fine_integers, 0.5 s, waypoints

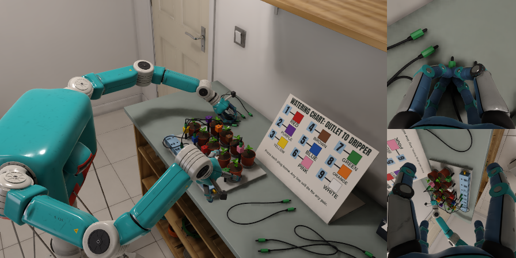R 603 -139 249, 25 60 -76, -96 24 -12, 126, tips 0 -73 123, 72 0 123, 0 72 123, -72 0 123. L 688 510 15, 70 -7 -72, 45 -74 51, 3, tips 0 7 119, 6 0 118, 0 -9 120, -11 0 121. Base. Camera 604 -938 1003, -6 81 -59, 100 8 0
60286,-13875,24871,-15704,19240,4375,12610,0,-7260,12320,7246,0,12325,0,7243,12326,-7244,0,12325,68776,51038,1460,24729,9230,9681,327,0,723,11884,576,0,11770,0,-944,12010,-1052,0,12067,0,0,0

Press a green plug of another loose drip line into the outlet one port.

60351,-13851,24844,-15705,19246,4379,12610,0,-7253,12323,7235,0,12329,0,7235,12329,-7235,0,12329,68866,50965,3913,24754,9223,9632,0,0,-155,11433,-814,0,10987,0,912,10913,906,0,10870,-3,4,-3
